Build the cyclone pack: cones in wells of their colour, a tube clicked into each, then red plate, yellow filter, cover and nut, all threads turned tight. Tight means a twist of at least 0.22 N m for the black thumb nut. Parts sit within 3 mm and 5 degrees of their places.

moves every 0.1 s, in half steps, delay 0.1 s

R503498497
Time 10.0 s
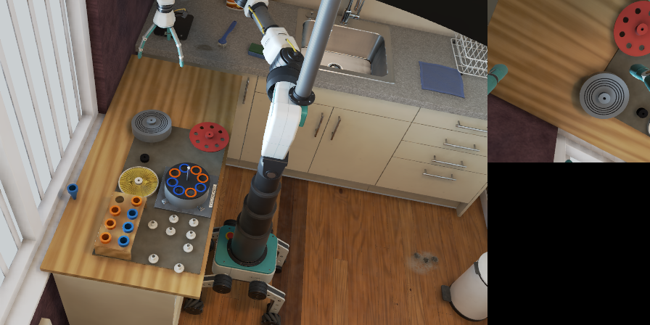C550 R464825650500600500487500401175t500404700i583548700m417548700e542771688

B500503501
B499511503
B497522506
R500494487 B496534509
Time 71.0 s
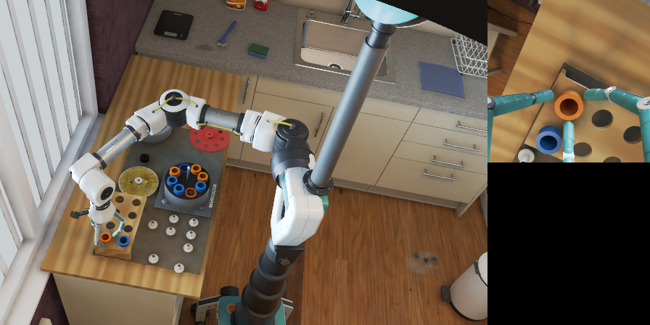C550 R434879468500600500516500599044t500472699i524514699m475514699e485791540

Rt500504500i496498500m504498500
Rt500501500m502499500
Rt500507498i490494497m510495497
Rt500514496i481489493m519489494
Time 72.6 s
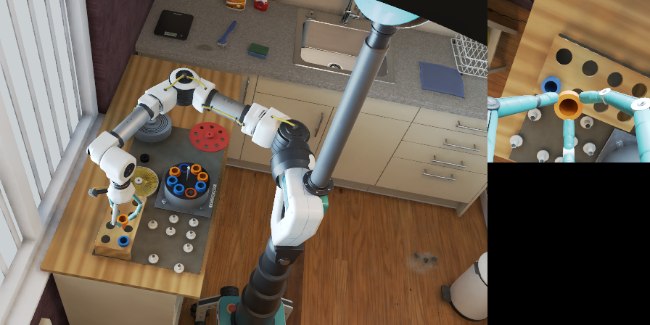C550 R454858478499600500525501597031t500478698i519511699m480511699e492778558

R627474584501518498500
R621476592501518498500
R616476601501518498500
R612480606501516498500
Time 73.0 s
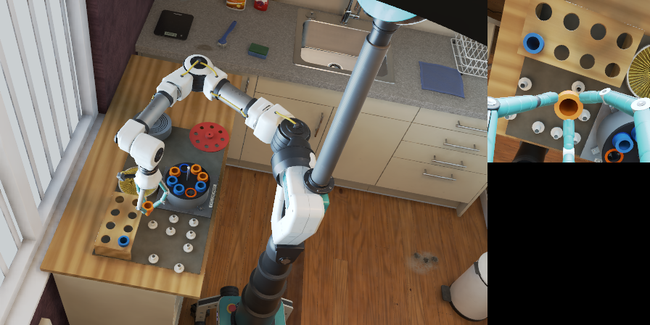C550 R472855491499600500534501594031t500478698i519511699m480511699e504777574

R610490607501516498500
R608502606501516498500
R606518599501518498500
R601530591501516498500
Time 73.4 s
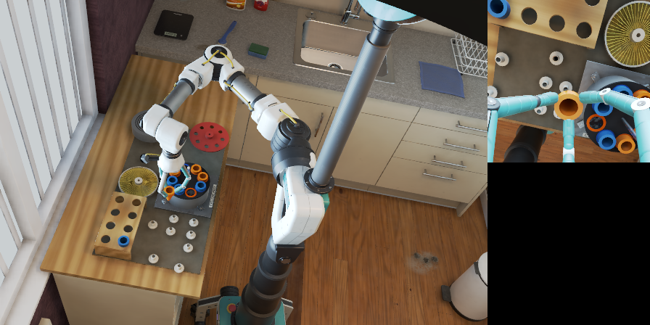C550 R488854508499600499542501591031t500478698i519511699m480511698e521779590

R590536574501514498500
R576538560503512499500
R557532542
R541524528
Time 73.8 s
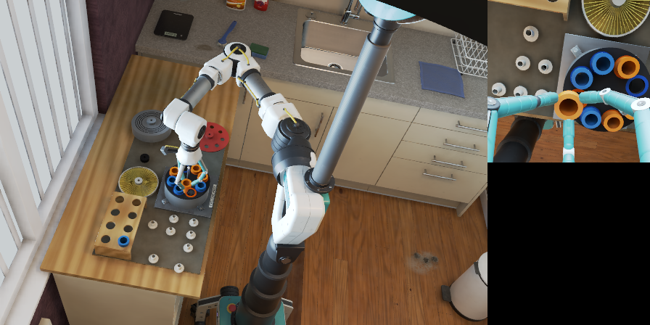C550 R500860519499600500548501588031t500478698i519511699m480511699e536782599

R525514514
R515506506501500498500
hold
hold
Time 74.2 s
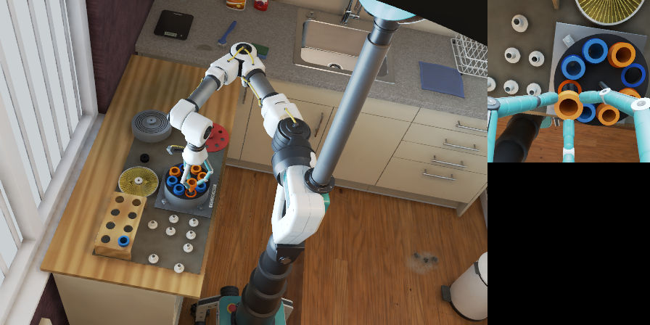C550 R503862521500600500549500587031t500478698i519511699m480511698e539783601

hold
R500518500
R500540500
R500556500
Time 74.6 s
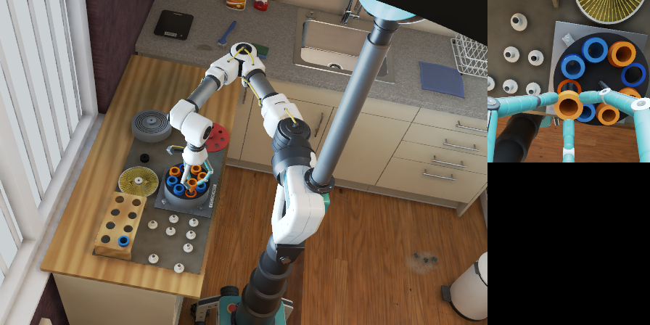C550 R503864521500600500549500587031t500478698i519511699m480511698e539783601

R500562500
R501554498499500502500
R503542499t500512497i481491494m518489494
R503528497t500504499i494497498m506496498
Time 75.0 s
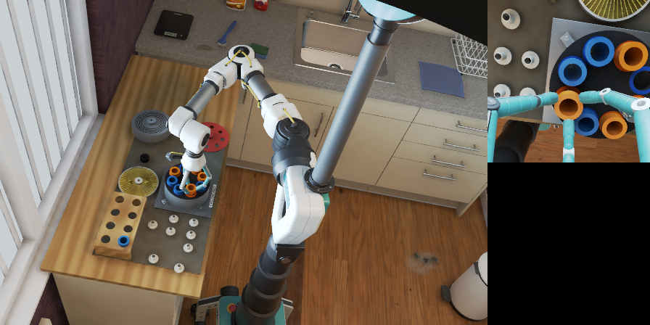C550 R503873521500600500549500587032t500478698i519511699m480511699e539786600

R503516499t500499500i501500500m499500500
Rt500499500i501500500m499501500
Rt500498500i501501500m499501500
R503500497t500498500i502501500m499501500
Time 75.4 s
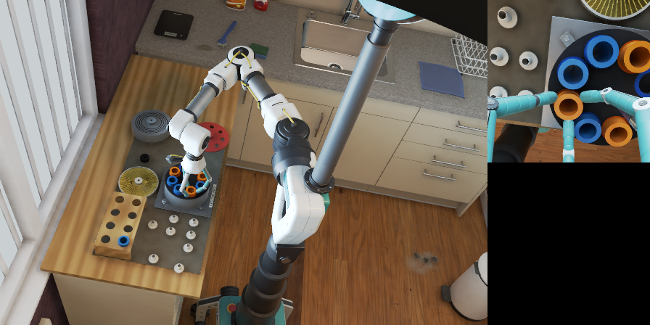C550 R503875521500600500549500587036t500476698i521512699m478513699e539787600

Rt500497500i502501500m498501500
Rt500499500i502501500m498501500
Rt500498500i503502500m498501500
R501496496t500498501m498501500
R498482493t500497501
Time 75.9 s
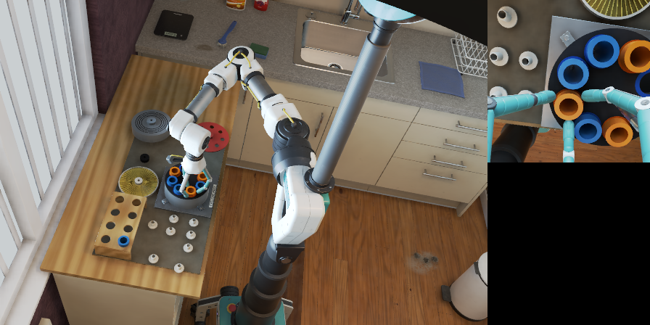C550 R503875521500600500549500587042t500473698i524514699m476514699e539787600

R490468486500498500500
R467464462500492500500i501500500
R443468436500486500500
R420478412500480500500e391494438
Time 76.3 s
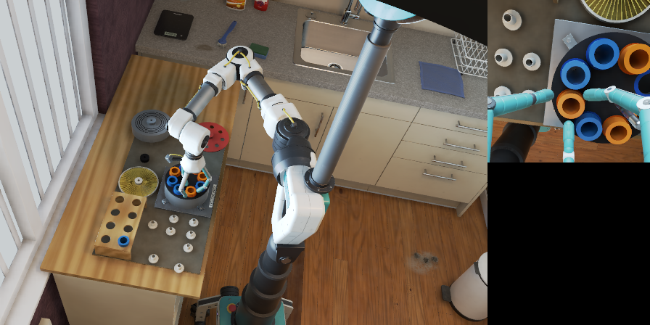C550 R501872519500600500547500588046t500471699i525514699m475514699e533786598

R406486397500476500500e376490420
R400492390500474500500e379496412
R399496388500472500500e384500404
R399498388499472502500e396504401
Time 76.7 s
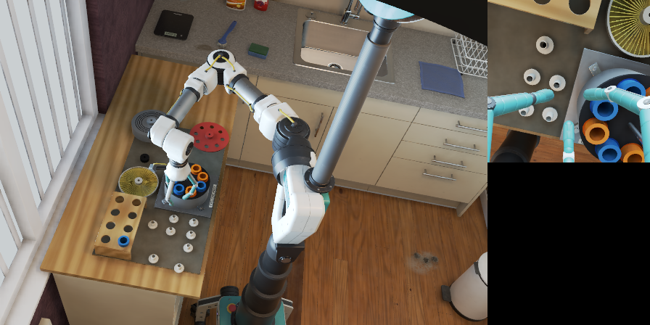C550 R487870504501600500536500593046t500470699i526514699m475514699e513785584

R397500387499472502500e405504400
R397500387499474502500e411502394
R398500389499474502500
R401500393499474502500
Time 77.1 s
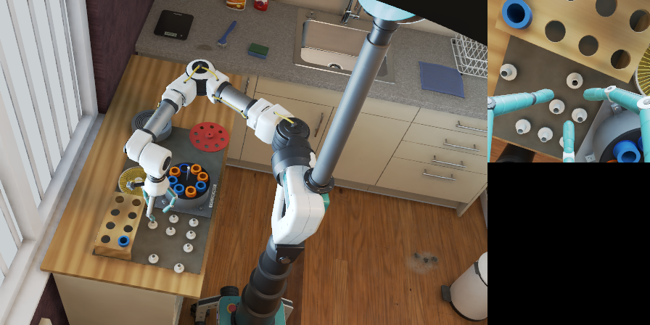C550 R471870488501600500523500597046t500470699i526514699m475514699e498785568

R407500399499474502500
R420498411499478502500
R434498424499482502500
R451498441499488502500
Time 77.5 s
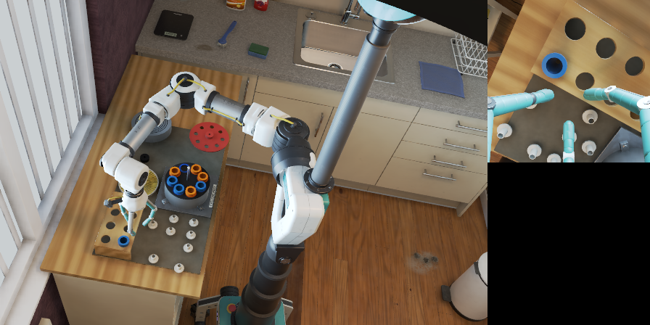C550 R456870473501600500510500600046t500470699i526514699m475514699e489786552

R466498460
R479498475
hold
hold
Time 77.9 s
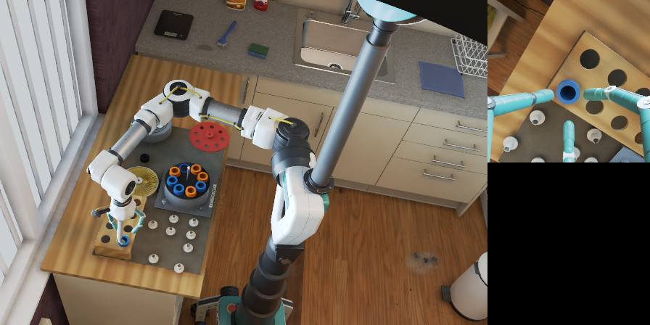C550 R451870467501600500506500600046t500470699i526514699m475514699e487787547

hold
hold
R501514496
R500530496
R500542494
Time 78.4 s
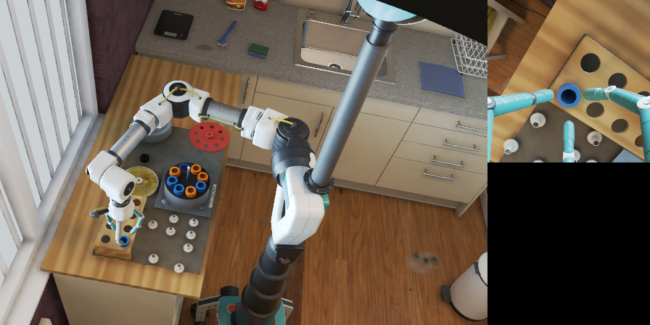C550 R450871467500600500506500600046t500470699i526514699m475514699e487788547

R501542496
R501536496
R503528499
hold
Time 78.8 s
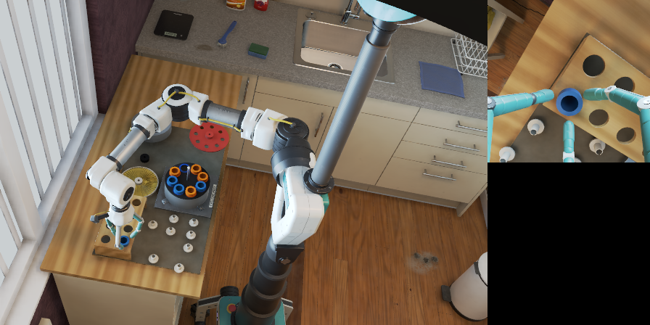C550 R450878466500600500506500600046t500470699i526514699m475514699e487791546

hold
hold
Rt500502500i498499500m501499500
Rt500504500i496498500m503498500
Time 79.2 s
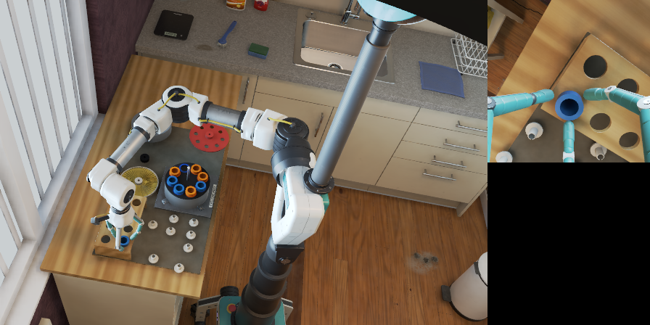C550 R450879466500600500506500600045t500471699i526514699m475514699e487791546

hold
Rt500504500i496498500m503498500
Rt500500501i500500501m500500501
Rt500505499i493496499m507496499
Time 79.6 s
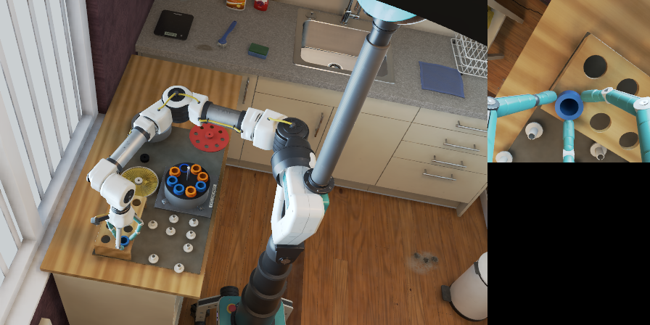C550 R450879466500600500506500600037t500475699i522512699m478512699e487791546

Rt500513496i483491495m517491495
Rt500521493i474485490m526485490
R503496497t500519494i477486491m524487491
R503478497t500516496i479487492m522488492
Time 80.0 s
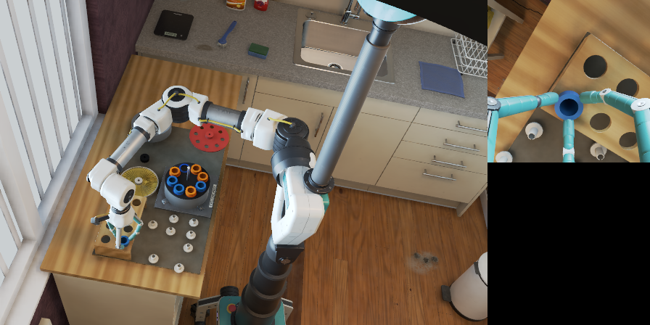C550 R450879466500600500506500600031t500478698i519511699m480511699e487791546

R503456497t500515496i480488492m521488492
R503420499t500514496i481488493m520489493
R505394504t500513496i482489493m518490493
R519386530t500512497i483489494m518490494
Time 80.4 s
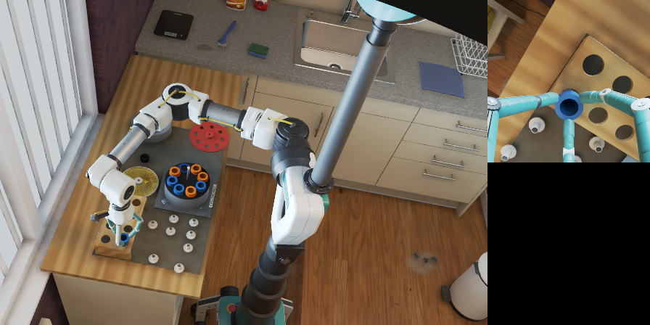C550 R450871466500600500506500600032t500478698i519511699m480511699e487787547

R537392561m517490494
R556412591500498500500
R567428612t500512497i483490494
R572444623e576470622
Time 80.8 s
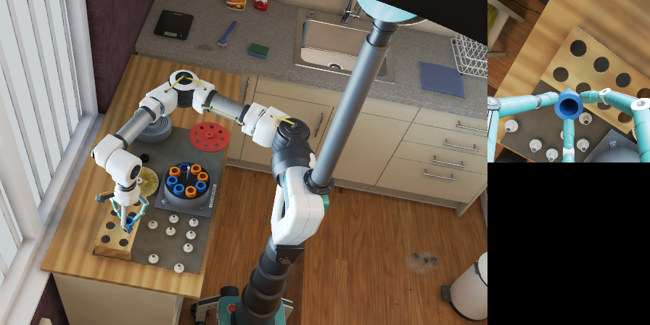C550 R456856477500600499505501600032t500478698i519511699m480511699e493780559

R574454628t500511497i484490494m516491494e585480621
R576460629503498499500i485491494m516492495e593482618
R578462629i485491495
R578464629
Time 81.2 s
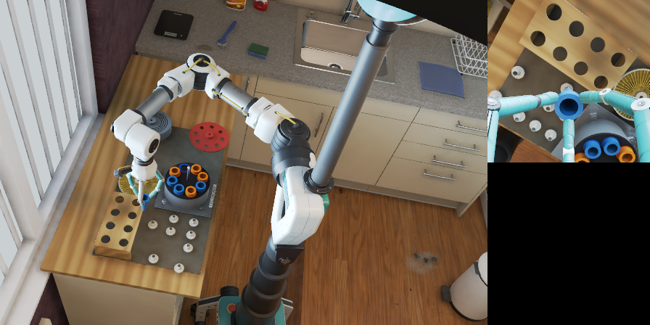C550 R467850497499600500504500600032t500478698i519511699m480511699e506777577

R577470631501498498500i484490494m517491494
R577478631
R577488631501498498500
R577502631
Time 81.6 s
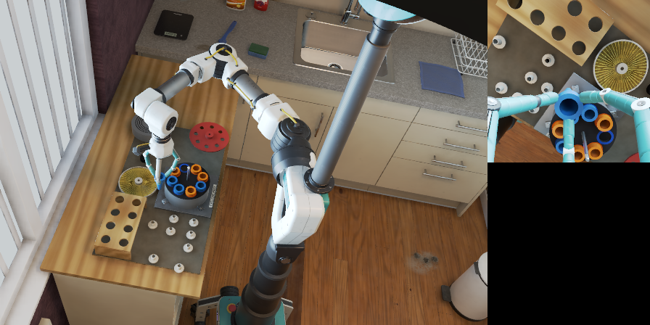C550 R478846517500600499504501600032t500478698i519511699m480511699e525778593

R576514629
R574530623
R569542613503498499500
R558550596
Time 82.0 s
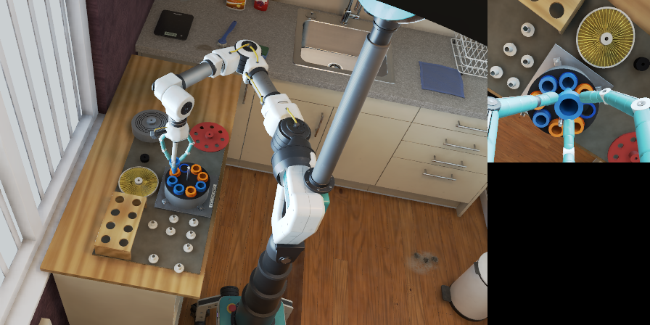C550 R489850537500600499503501600032t500478698i519511699m480511699e547781604

R546550577
R533542555
R525532537
R516518521
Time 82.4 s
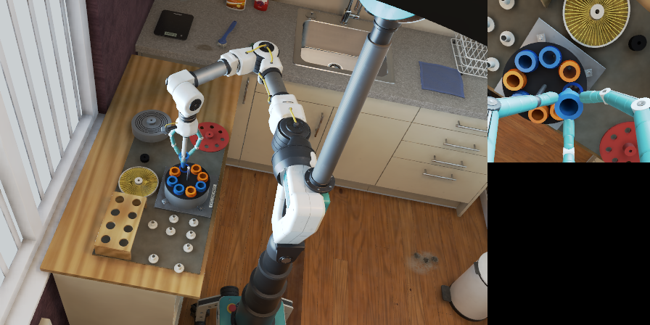C550 R495857547500600500502500600032t500478698i519511699m480511699e560783607

hold
R506502502
hold
hold
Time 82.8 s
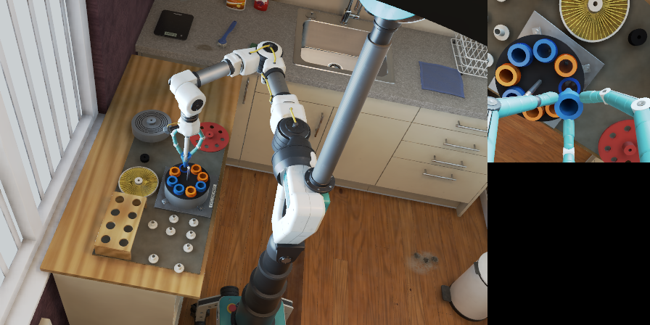C550 R496858549500600500502500600032t500478698i519511699m480511699e562783607

hold
R501516498
R499536497t500512497i483490494
R498556499
R499564497
